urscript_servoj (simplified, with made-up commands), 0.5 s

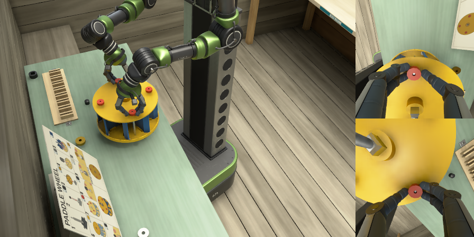R joints -21 -5 103 40 -108 80, 365 -38 190, 0 1 -100, 65 -76 0, 23, tips 0 -21 146, 12 19 147, -12 19 147. L joints -8 -14 112 13 -60 161, 432 152 189, -1 0 -100, 91 -42 -1, 23, tips 0 21 146, 12 -19 147, -12 -19 147. Torso joints 816. Base. Camera 978 1082 1230, -45 -54 -71, -77 64 -1
right: servoj([-0.3692, -0.0786, 1.7957, 0.6986, -1.8925, 1.3981])
right: rq_move(208)
right: set_thumb([0.000, -0.021, 0.146])
right: set_index([0.012, 0.019, 0.147])
right: set_middle([-0.012, 0.019, 0.147])
left: servoj([-0.1349, -0.2407, 1.9481, 0.2220, -1.0514, 2.8015])
left: rq_move(208)
left: set_thumb([0.000, 0.021, 0.146])
left: set_index([0.012, -0.019, 0.147])
left: set_middle([-0.012, -0.019, 0.147])
set_torso([0.816])
set_base([0.000, 0.000, 0.0000])

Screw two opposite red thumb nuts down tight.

right: servoj([-0.3841, -0.2152, 1.9223, 0.6266, -1.3918, 2.0168])
right: rq_move(247)
right: set_thumb([0.000, -0.006, 0.139])
right: set_index([0.012, 0.007, 0.143])
right: set_middle([-0.012, 0.006, 0.142])
left: servoj([-0.0109, -0.1452, 1.8575, 0.6518, -1.4658, 1.9315])
left: rq_move(247)
left: set_thumb([0.000, 0.011, 0.142])
left: set_index([0.012, -0.012, 0.145])
left: set_middle([-0.012, -0.011, 0.144])
set_base([0.000, 0.000, -0.0001])
